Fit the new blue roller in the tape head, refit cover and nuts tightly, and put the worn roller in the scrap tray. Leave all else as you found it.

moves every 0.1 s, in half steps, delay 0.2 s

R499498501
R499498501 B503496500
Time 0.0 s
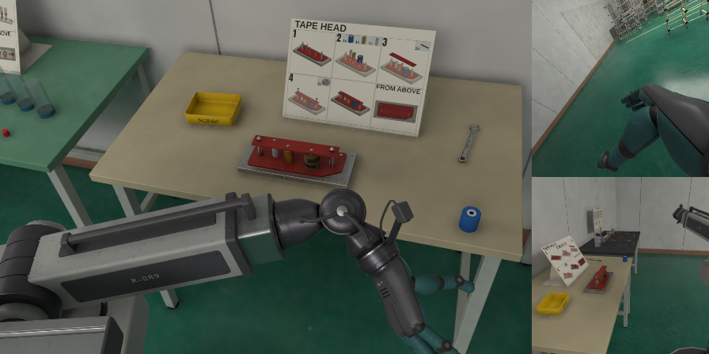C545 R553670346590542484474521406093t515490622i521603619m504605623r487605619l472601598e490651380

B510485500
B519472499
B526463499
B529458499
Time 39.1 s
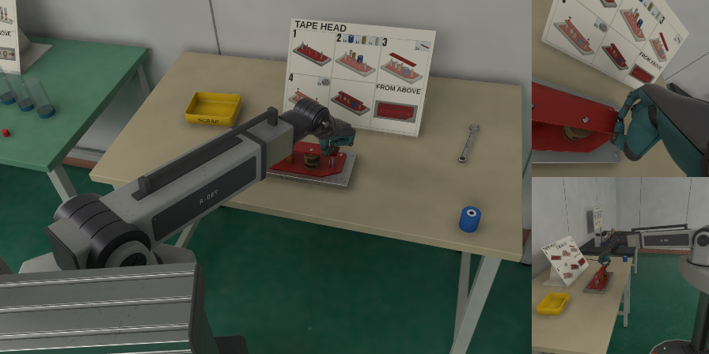C545 R523739515500600499558501582000t517536604i521557603m507533573r492529566l483531559e491686474

R501504507503390503500i502490495m500500498r499500498l501500499
R500504508503388503500
R500504508503388503500
R499504507501388501500
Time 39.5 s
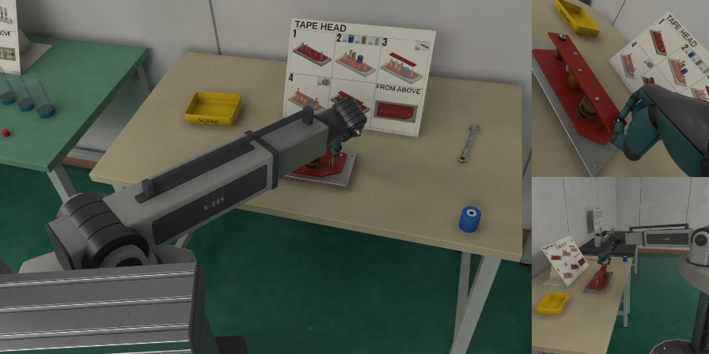C545 R524739515501600499482501598000t518536604i519557603m507532571r492529564l483531557e510686473

R496504507501388501500
R497504506500388500500
R496504504501388499500
R496504504503386494500
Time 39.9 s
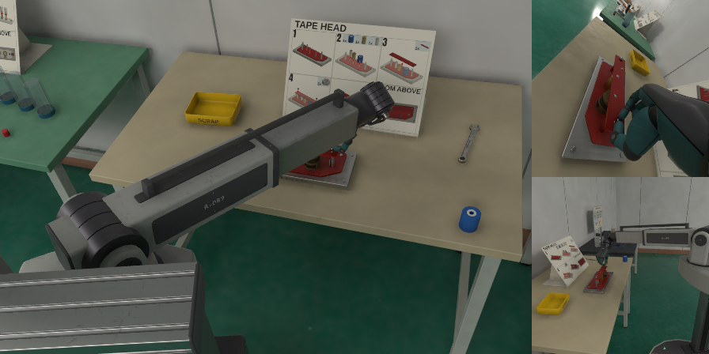C545 R523739516501600501415500553000t518536605i519557603m507533570r492529564l483531557e528687486

R496504501503388492500
R497502503501418493500
R500502503500462497500
R500504503
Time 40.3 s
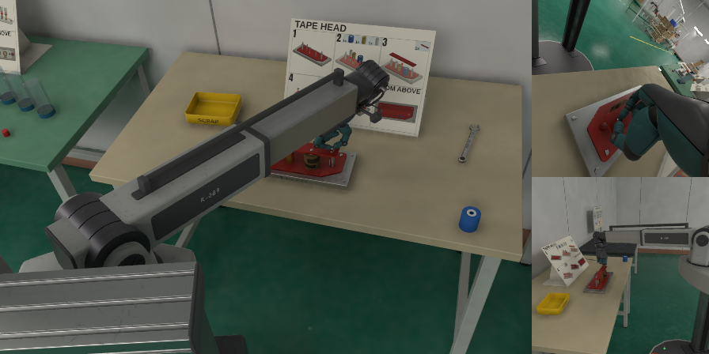C545 R522739516505600505403506476000t518536605i519557603m507533570r492529564l483531557e529686505

hold
R500500503500500500500
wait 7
Rt501511492i502491495
Rt500507496i501494497r500500499l501500500
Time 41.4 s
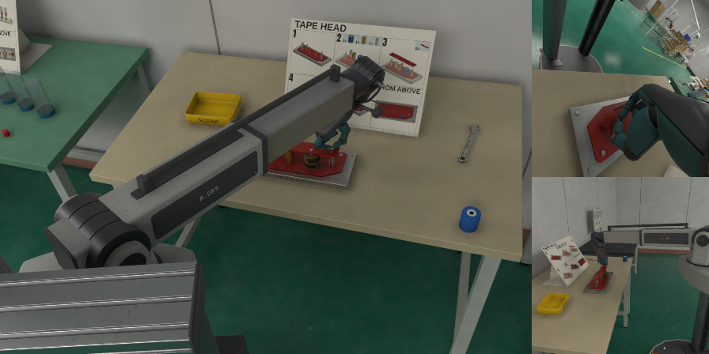C545 R522739516505600506406506467000t518536605i519557603m507533570r492529564l483531557e528685508

R500502503t500502499i500499499r500500499l501500500
R501504501499502499500t500499500i499500500r499500500l500500501
R500504503497506500500i499501500r499500500l500500501
R500500503499512501500t500498501l501500500
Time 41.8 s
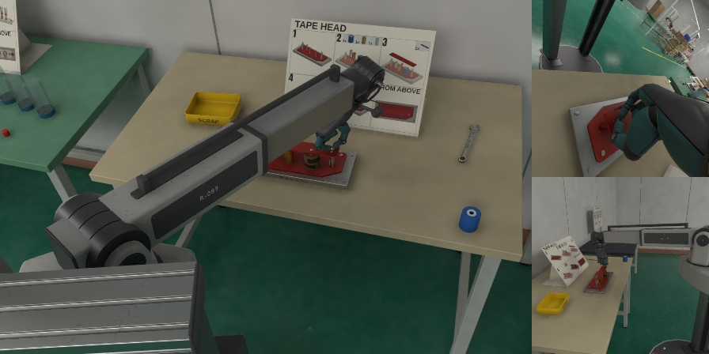C545 R522739516505600506406506467000t518536605i520557603m507533570r492529564l483531557e528685508

R501498501500524503500t500498500i499502501l501500500
R501494501499544504500t500495501i499504501
R501492501496576507500t500494501i499507502m500500505r500500503l500500505
R503492503494600508500t500497500m500501506r500499506
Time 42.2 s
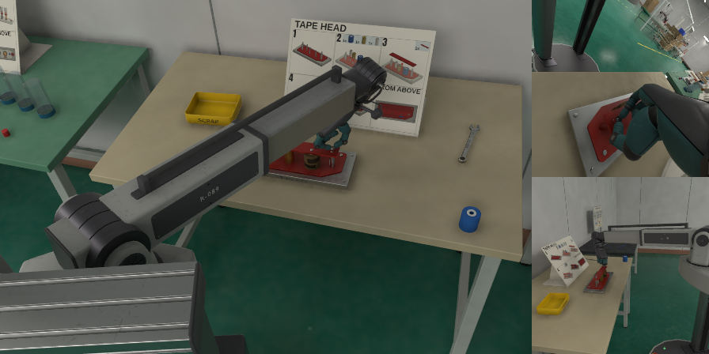C545 R523739516504600505403506476000t518535605i519558603m507533570r492529564l482531557e529685507

R503496500497610508500t500499499m499502511r500502509l500501509
R501498499499612504500i500501500m499502507r500501506l500501505
R501500499500614500500m500501504r500501504
R500500500500614500500m500501503r500501503l500501502
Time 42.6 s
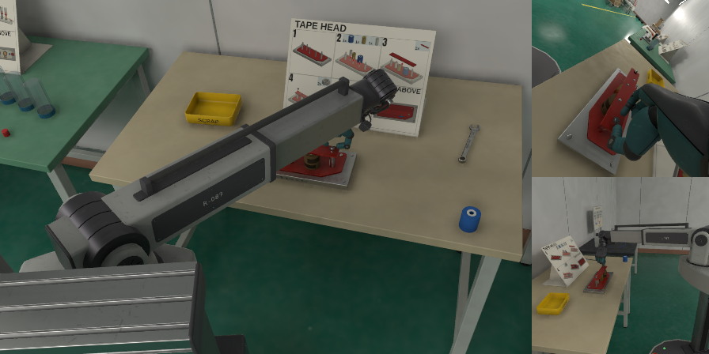C545 R523738517501600500409501541004t518530605i518565605m507533576r492528570l482531562e531685493

R500500497501614499500m500501503r499502504l500501505
R499500496501614499500m500501503
R499500496500612497500m500501503
R497500497500612497500m500501503
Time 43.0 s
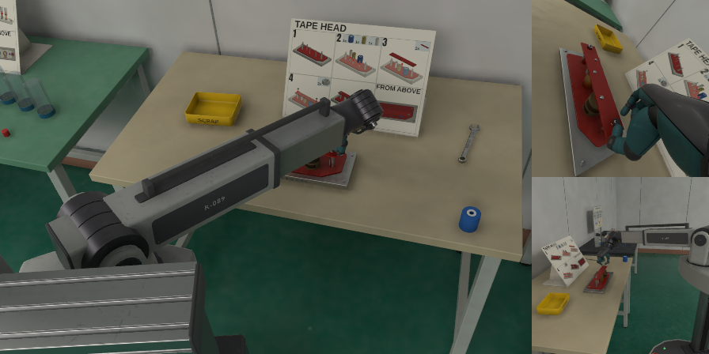C545 R524738516499600499469501595005t518530605i518565605m506535582r492530576l482532567e517685476

R496500499500608497500m500501503l500500501
R496500499500604497500
R497500500499602496500
R496500501497602497500l501500501
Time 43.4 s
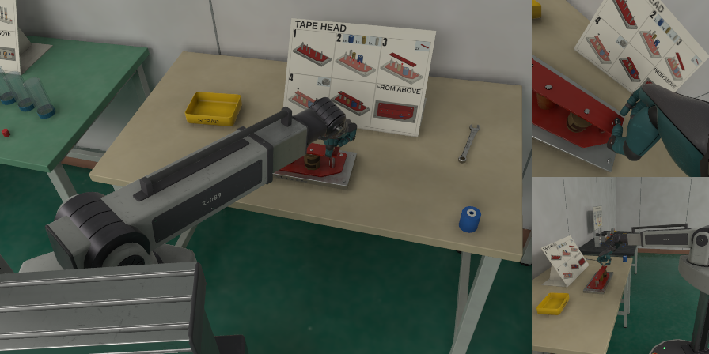C545 R523738515498600500556501583006t518530605i518565605m507536586r491531578l481532570e492685473

R496500501497606497500
R497498503496610496500
R497498503496614496500
R496498504497614497500
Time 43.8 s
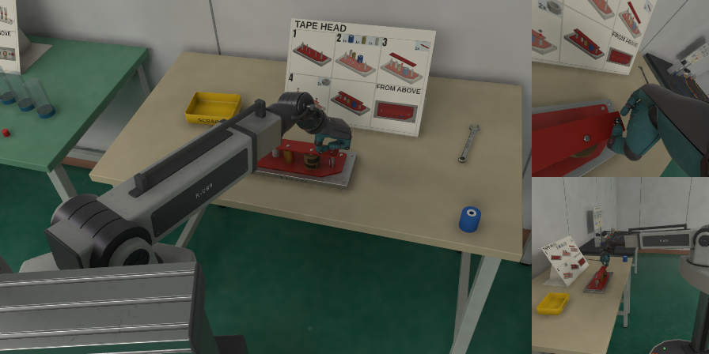C545 R523738514498600501595502531006t518530605i518565605m507536586r491532578l482532570e483685482

R496498504496614499500
R499500504496612499500
R497504506497612500500
R497506506500612500500
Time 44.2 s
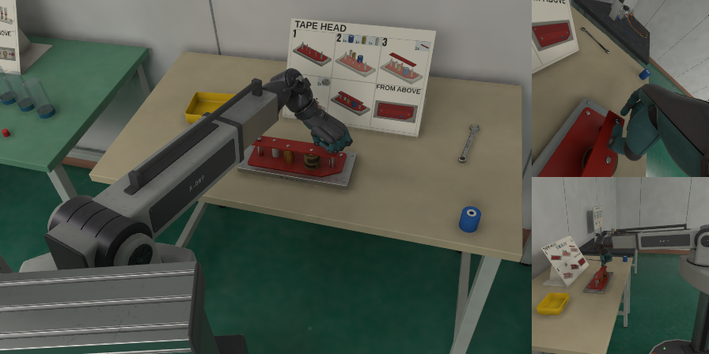C545 R522738515499600502587501451006t518530605i518565605m507536586r491532578l482532570e483685503

R497506506503614500500
R499508504506610497500
R500506503504582499500
R499502501501544501500
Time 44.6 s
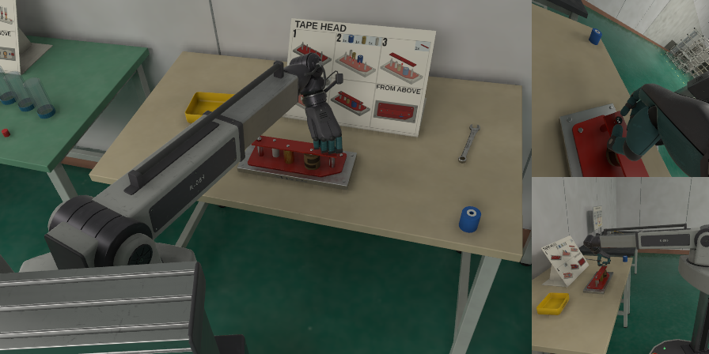C545 R522739516503600504513504401006t518530605i518565605m507536586r491532578l482532570e501686520

R499500501501518501500
R499500501501506501500
hold
hold
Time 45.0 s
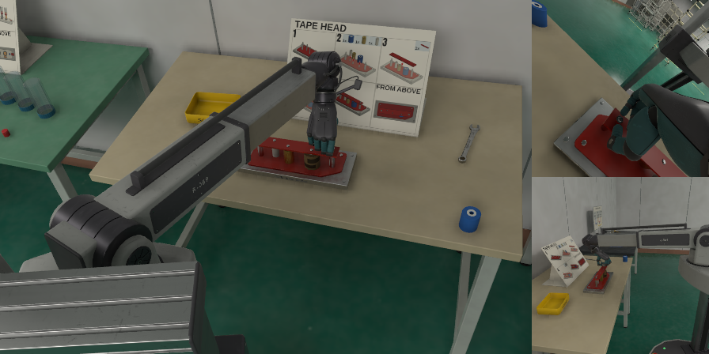C545 R522740516505600505482506402006t518530605i518565605m507536586r491532578l482532570e506686521

R500498500500506500500t499503499i500497499
R500498500500510500500t500505499i501495499
R501498501500508500500
R501500501t500503500i501495499
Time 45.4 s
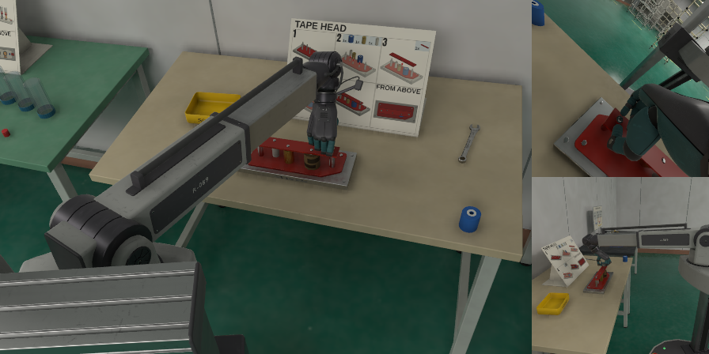C545 R522740516505600506480506402005t518530604i518565605m507536586r491532578l482532570e506686521

Rt500502500i500496499
Ri500498500
R499500501500498500500t500502500i500501500
R499500501500492500500t500500499i500498499
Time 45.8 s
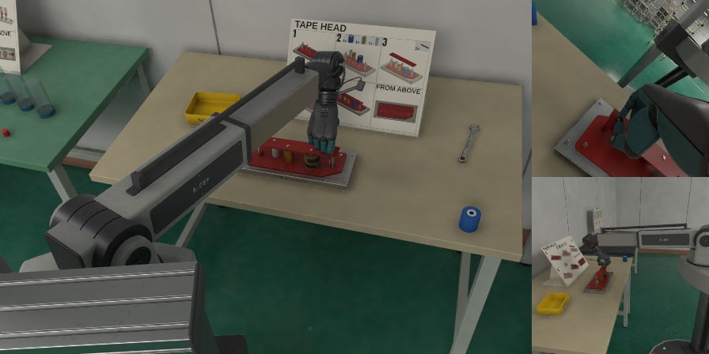C545 R522740516505600505477506403000t518535604i519559604m507536586r491532578l482532570e507686521

R499500501497480500500t500502498i501496497m500499497r500499496l501500498
R500500500496462501500i501495498m500498496l501499497
R500500500493432501500t500503498m500498496l502499496
R501502499491404503500t500504498i500495498m500498496r500499496l502499496
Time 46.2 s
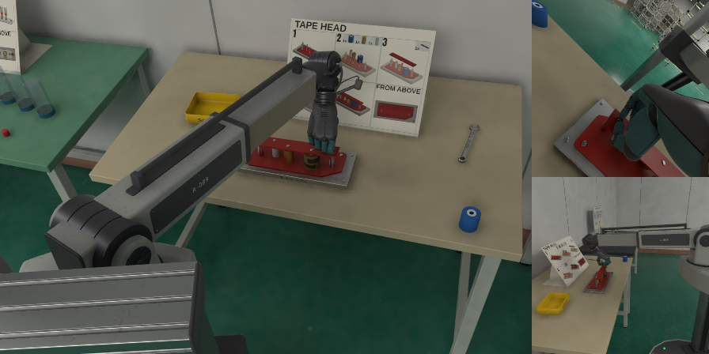C545 R522740516504600505487505401000t518536604i519558603m507536585r491531577l482532569e506686521

R501502499491390503500i501494498m500498496r500499496l502500496
R501502499496384501500t501505497i501494497m500499496r500499496l501500497
R501504499499384501500t501506496i502493496m500499496r500499496l501500497
R503504500500386500500i501493496m500499496r500499496l501500497
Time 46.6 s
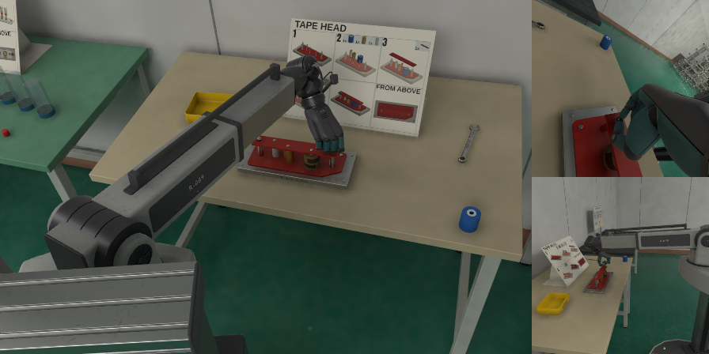C545 R522739515500600501554500416000t517536604i519558603m507533580r491530573l483531564e493686517

R504504499501386499500m500499496r500499496l501500497
R504504501503386500500m500499496r500499496l500500497
R504504501501386501500m500500496r500500496
R504504501503386500500r500500496l500500498
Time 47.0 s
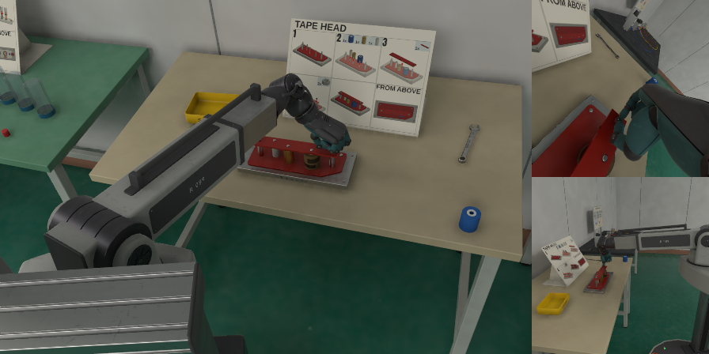C545 R522739515499600499599500485000t518536604i519557603m507532575r491529569l484531560e481686497

R503504503503392500500
R504504504503398500500m500500497r500500496
R504504504503398500500
R503504506504398501500
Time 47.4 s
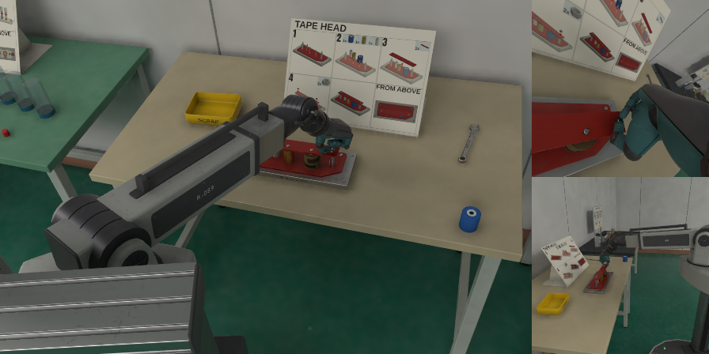C545 R523739515499600499578501562000t518536604i519558603m507532572r492529566l483531557e486685478

R503504506503394503500
R501504507503390503500
R500502508503388503500
R500502508503386503500
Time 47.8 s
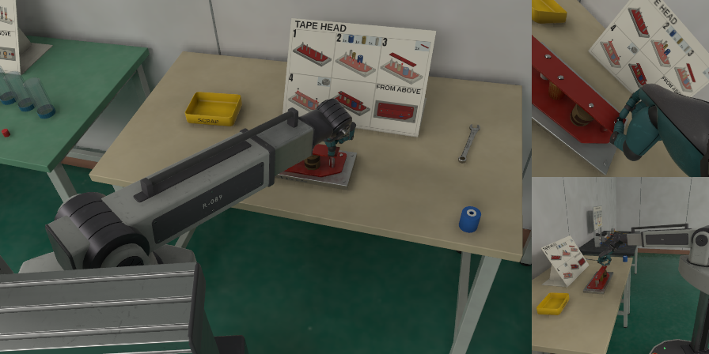C545 R523739515500600499513501599000t518536604i519557603m507532570r492529565l483531556e502686471

R499502507501384501500
R497502506501386501500
R497502506501386501500
R496502504501386499500
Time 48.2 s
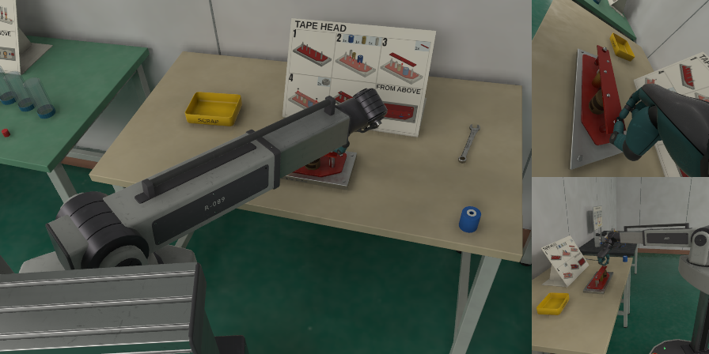C545 R523739516502600500435501576000t518536604i519557603m507532570r492529565l483531556e522686480

R496502504501384496500
R496502501501386493500
R496502501503408494500
R497502503500448497500
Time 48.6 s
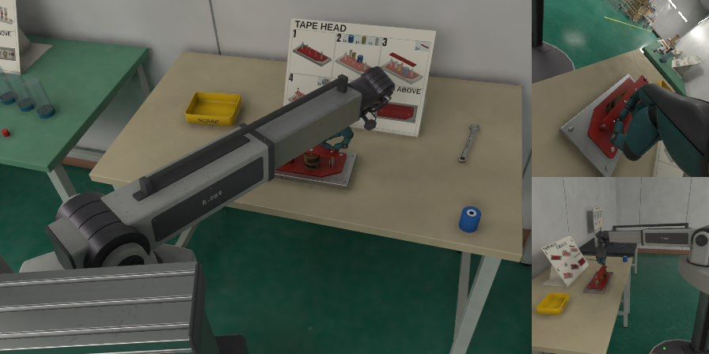C545 R523739516504600503400504502000t518536604i519557603m507532570r492529565l483531556e531686498

R500502503499478499500
hold
hold
hold
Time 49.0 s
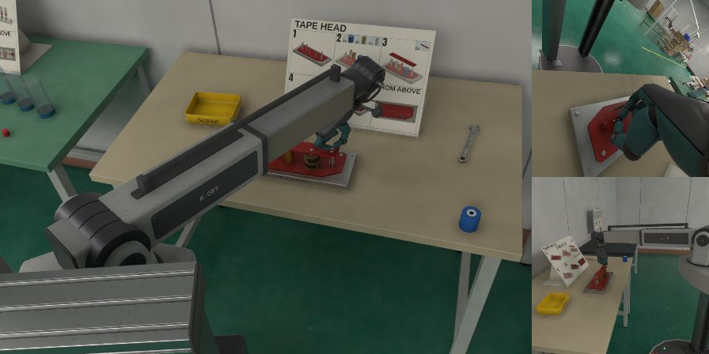C545 R523739516505600506406506467000t518536605i519557603m507532570r492529565l483531556e528685508

hold
R499500501
R499498501t500506496i501494498
R499496501
R501494501i501494497
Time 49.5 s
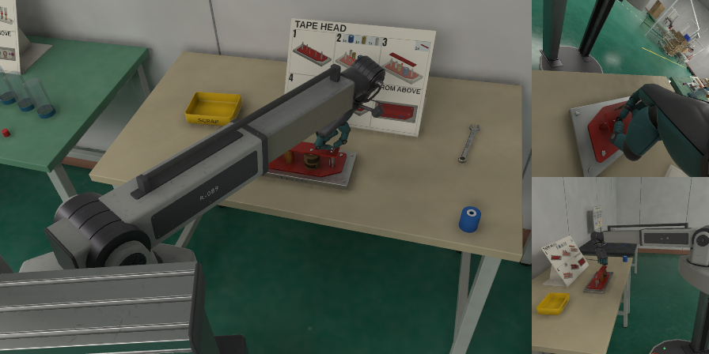C545 R522739516505600505406506467000t518536605i519557603m507532570r492529565l483531556e528685508

R501492501
R499492501t500505496
R499492501
R499490501
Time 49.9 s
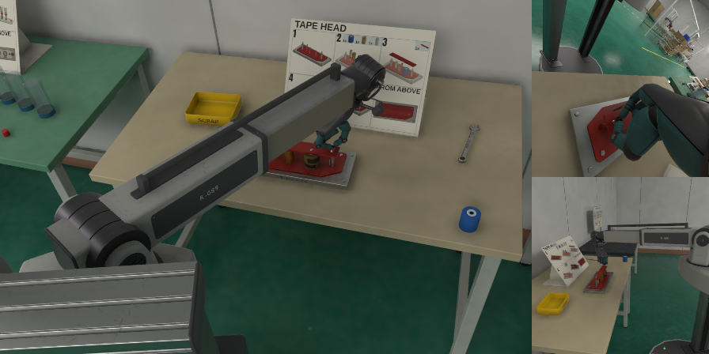C545 R523737516505600505406506467000t518536604i519558604m507532569r492529565l483531556e528684508

R500486503
R503476503500508500500
R508468503500522500500
R527472507499546501500
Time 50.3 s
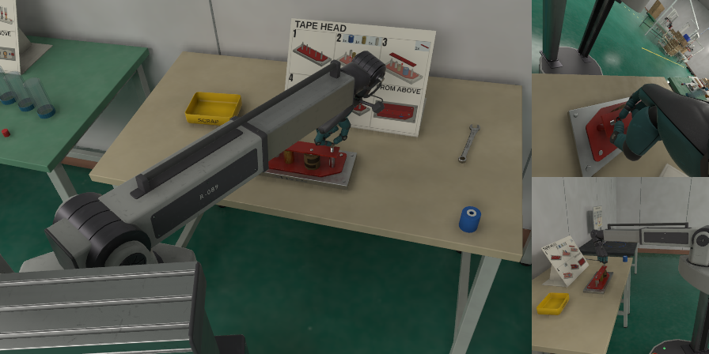C545 R523735516505600505405506468000t518536604i519558604m507532569r492529565l483531556e528682508

R545482515499568501500
R555492516499582501500
R555498516499586501500
R552500516500588503500
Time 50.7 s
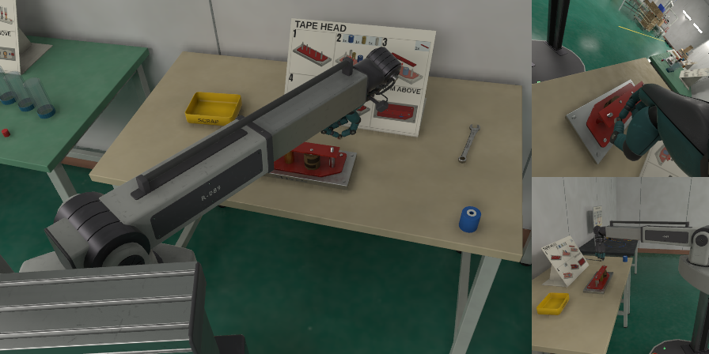C545 R530730518506600503400505506000t518536604i519558604m507532569r492529565l483531556e535678504

R548502515501590501500
R545502515500590500500
R544500513500588500500
R544502513503588500500
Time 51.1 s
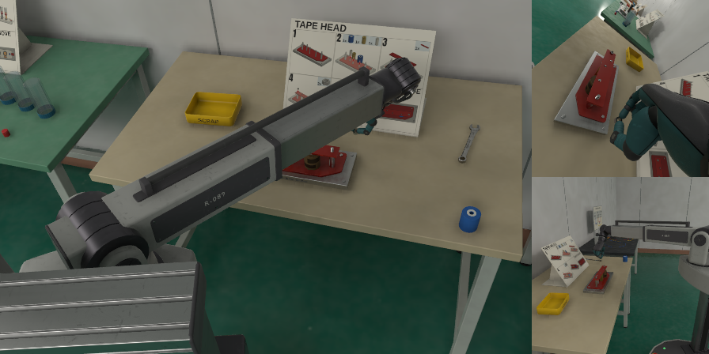C545 R541730521504600498424504565000t518536604i519558604m507532569r492529565l483531556e542678493

R544504513503588500500
R542510512503588500500
R539520512501588499500
R532532510501590499500
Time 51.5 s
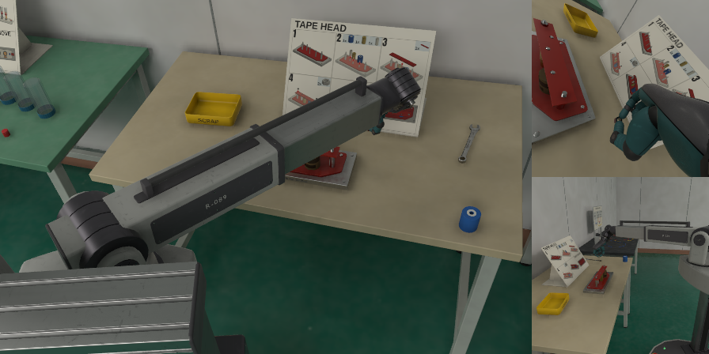C545 R550730523501600497478503598000t518536604i519558604m507532569r492529565l483531556e540678484

R524544507503590497500
R513558504501588496500
R506568503501584496500
R500574503501560496500
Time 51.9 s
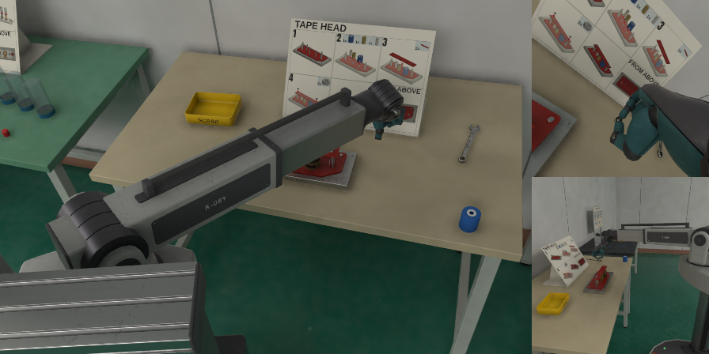C545 R557740525498600499550502587000t518537604i519558604m507532569r492529565l483531556e528686484

R497576503500534497500t499504497i501493495
R496570501
R497556500499504499500
R499538501
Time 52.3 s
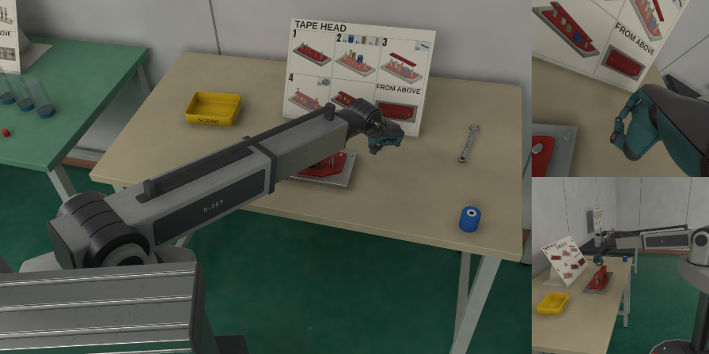C545 R557753525499600500573501568000t518537604i519557604m507532569r492529565l483531556e522697487

R499522501
R499510501
hold
R499504501499500499500
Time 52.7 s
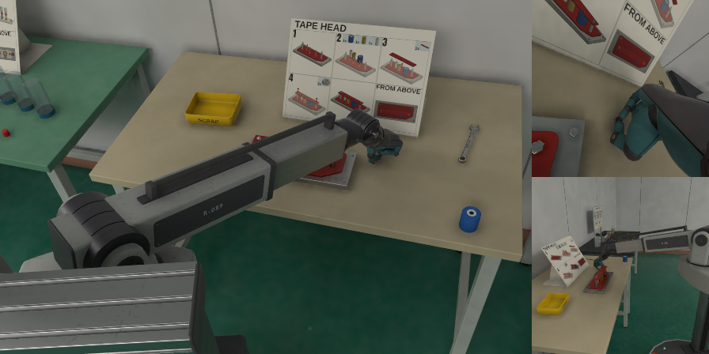C545 R557760525499600500573500568000t517536604i519557604m507532569r492529565l483531556e521704487

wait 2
Rt500503498i501495497
Rt500501499i500498499r500500499
Rt500499500i500501500r500500499l501500500
Rr499500500l499500500
Rt500498500r499500500l500500501
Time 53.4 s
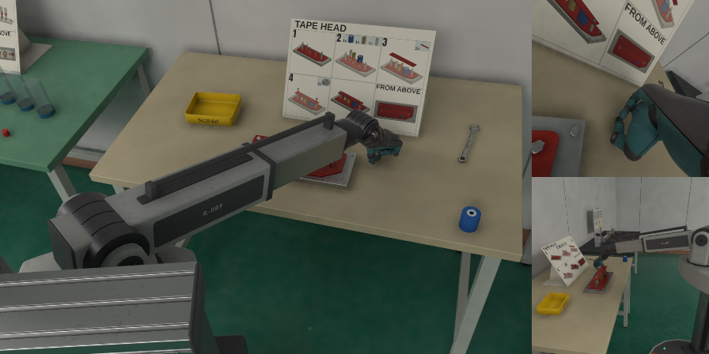C545 R557760525500600500573500568000t517536604i519558603m507532569r492528565l483531556e521704487

Rt500498500i499502501r500500499l500500501
Rt500496500i499504501r501500500l501500500
Rt500495500i498508502m500500504r500500503l500500502
Rt500497500i498509502m500501506r500501507l500501505
Ri499504501m500503512r500501506l500501510
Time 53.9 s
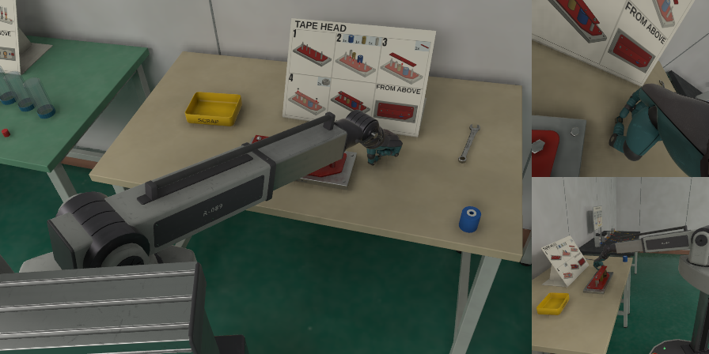C545 R557761525500600500573500568000t517533604i519560604m507532570r492528565l483531556e521705487

R500496500m500503508r500502508l500502508
R500478500i500498500m500501504r500502507
R499456501m499501503r499502504l500501502
R500434503m499501503r499501503l500500505
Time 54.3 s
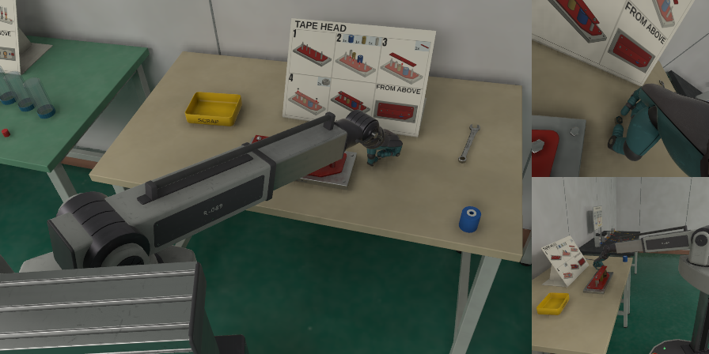C545 R557760525500600500573500568005t517531604i518566605m507535580r492530574l482532565e521705487

R500414503500504500500l500500504
R497396503500522500500m500501503r500500501
R486390503499542501500m500501503
R445418506499558501500l500500501
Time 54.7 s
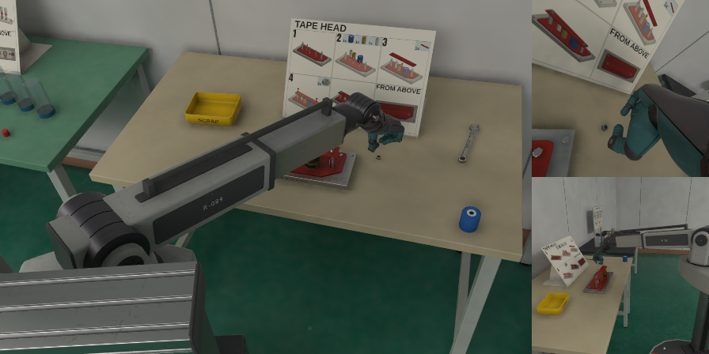C545 R557744525500600500576500566005t517531604i518565605m506535583r491531578l482532569e520693487

R404454507499570501500m500501502
R378482510499582501500m500501502
R373494510499588501500
R373500510499590501500m500500501
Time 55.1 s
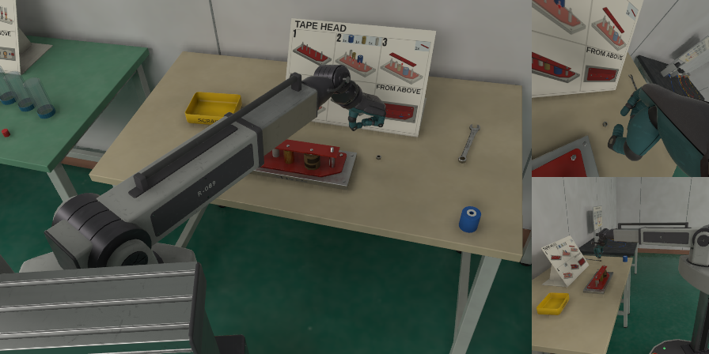C545 R543729526498600501596502526005t517531604i518565605m506536586r491531578l482532570e505678494

R375500510499592501500
R374502511499592501500
R371502511499592501500
R371502511500588503500
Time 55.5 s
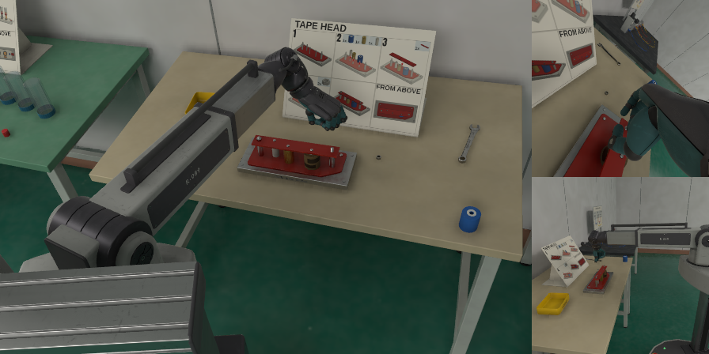C545 R516729528499600504592503461005t517531604i518565605m506536587r491531578l482532570e481677509

R373500510500584503500
R375502510500576503500
R381506510500566503500
R408526506497548503500
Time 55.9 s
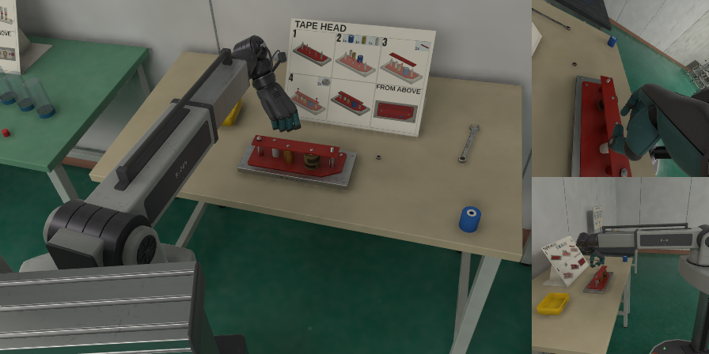C545 R486729531502600507546505411005t517531604i518565605m506536587r491531578l482532570e461677527

R438548505497534503500
R467554504499518504500
R489546503500506503500
R499528501
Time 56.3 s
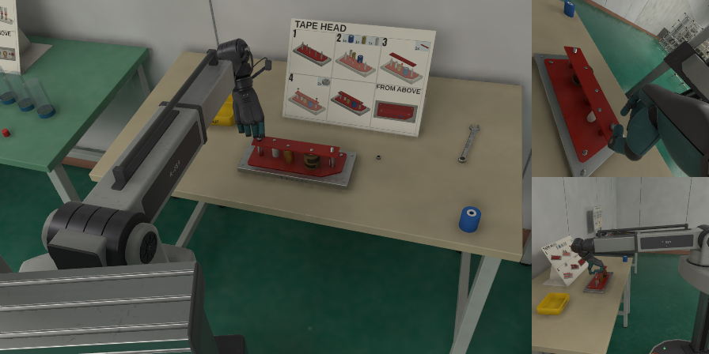C545 R472735532504600506521505402005t517531604i518565605m506536587r491531578l482532570e454681531

hold
R501504501
hold
hold
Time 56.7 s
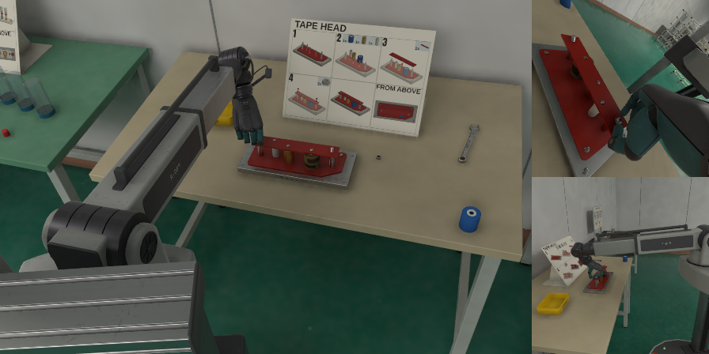C545 R472740532503600506520505402005t517531604i518565605m506536587r491531578l482532570e454686532

R500500500
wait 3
Rt500503500i500496499
R500502503t500505500i501495499
Ri501495499
Ri501495499
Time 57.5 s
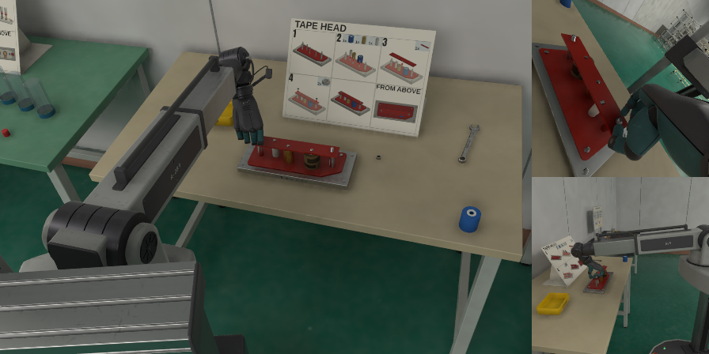C545 R472741532503600506520505402001t517533604i518562605m506536587r491531578l482532570e454687532

Ri500495499
Rt500496500i500495499
R501500501500498500500t501501498i501497498m500500499r500500498
R501500501500494500500m500499497r500499496l501500498
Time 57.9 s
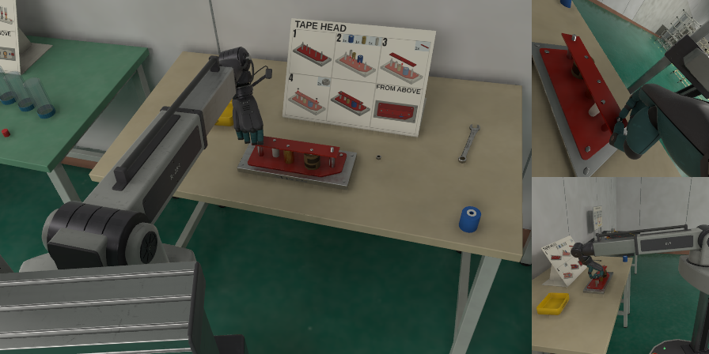C545 R472741532503600506520505402000t517535604i519558604m506536587r491531578l482532570e454687532

R500502503497480500500t501505498i501497497m500498496l501500497
R501502501494462500500t500505499i500496498m500498496r500499496l501499497
R503502500493432501500i501495498m500498496r500499496l501499497
R503502497493402501500t500505497i501494497m500499496r500499496l501500497
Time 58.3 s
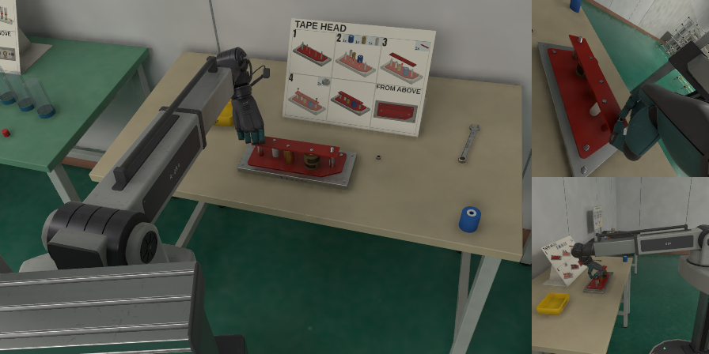C545 R472741532502600505530504405000t518536603i519557603m506535584r491531576l482532567e453687531

R503502497494388500500i501493497m500499496r500499496l501500497
R504504499497386500500t500506496i501493496m500499496r500499496l501500497
R504504499500384500500t500507496i502492496m500499496r500499496l501500497
R504504499500384500500
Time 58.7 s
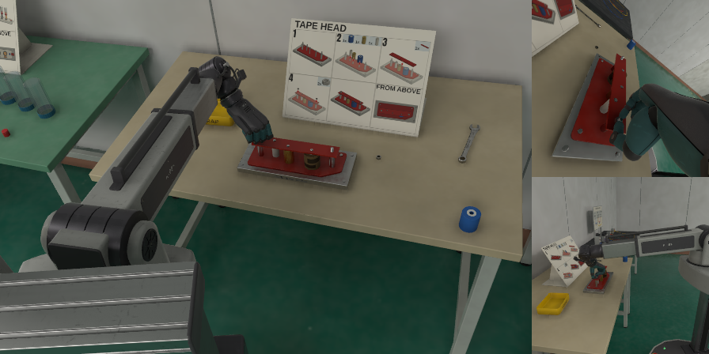C545 R472740532500600500585500447000t518536604i519557603m506533579r492530572l483531563e443687521

R506504500500384500500t500508495i501491495m500500497r500500496l501500498
R504504501501386501500t501509494m500500497r500500496l501500498
R504504501501390501500
R504504501503394500500i502490494m500500496r500500496l501500498
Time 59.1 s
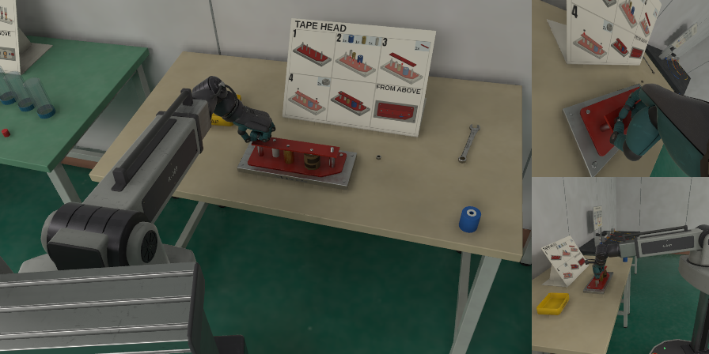C545 R473740531499600499596501529000t518536604i519557603m507533575r492529568l483531560e441686499

R503504503503398500500
R504504504503402500500
R503504506501402501500
R501504504501396501500
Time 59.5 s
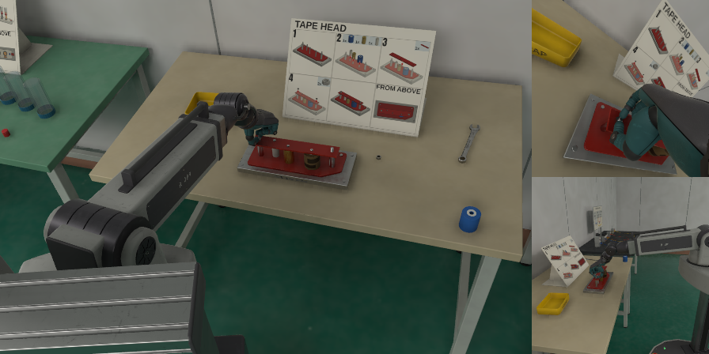C545 R473740532500600499549501587000t518536604i519557603m507533571r492529565l483531557e451686484

R500504506503390503500
R500502506503388503500
R499502507503386503500
R497502506501384501500
